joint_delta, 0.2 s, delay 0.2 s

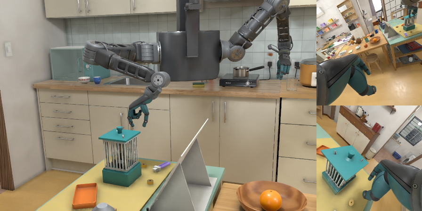R joints 102 53 -117 119 -99 107 -12, 416 -308 225, 0 0 -100, -23 -97 0, 21, tips 16 22 124, 15 73 126, 6 43 73, -10 40 66. L joints -17 146 -116 119 49 84 23, -17 546 332, -2 -17 -98, -99 17 -1, 23, tips 15 -20 124, 15 -73 125, 7 -43 74, -10 -40 66. Torso joints 389. Base. Camera 1830 -353 644, -97 9 -23, 10 99 -3

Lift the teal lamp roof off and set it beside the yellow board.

R556487479295567512422499t500499500i500500500m500500500r500500500 L500500500500500500500501t500500500i500500499m500500500r499500500 B500500500
